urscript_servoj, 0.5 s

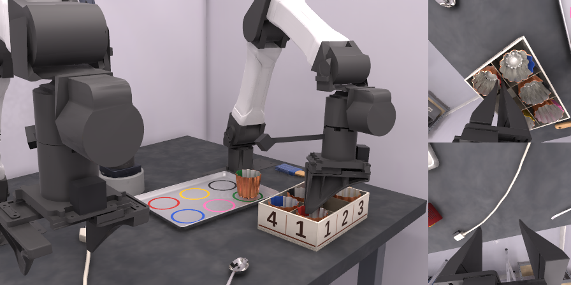R joints 2 26 72 83 91 0, 398 -294 121, -3 -1 -100, -3 100 -1, 75. L joints 15 21 96 59 86 64, 393 155 52, 5 -10 -99, -75 65 -10, 7. Camera 878 -463 386, -74 61 -27, 64 77 0
servoj([0.0262, 0.4622, 1.2586, 1.4498, 1.5848, -0.0009]) # right
rq_move(0) # right
servoj([0.2660, 0.3658, 1.6768, 1.0219, 1.4924, 1.1218]) # left
rq_move(230) # left

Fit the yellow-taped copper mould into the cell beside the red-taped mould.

servoj([0.2659, 0.3124, 1.6595, 1.0744, 1.4956, 1.0982]) # left
rq_move(216) # left
